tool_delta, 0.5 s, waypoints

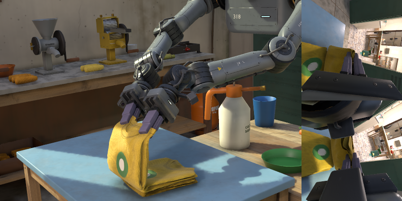R -90 374 1248, -30 46 -84, -50 -82 -28, 8. L -32 372 1147, -45 52 -72, -49 -82 -28, 9. Base. Camera 1337, -1 24 97, 100 6 0

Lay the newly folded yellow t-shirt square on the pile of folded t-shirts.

R518388478495500496497 L514388475495500497496 B500500500
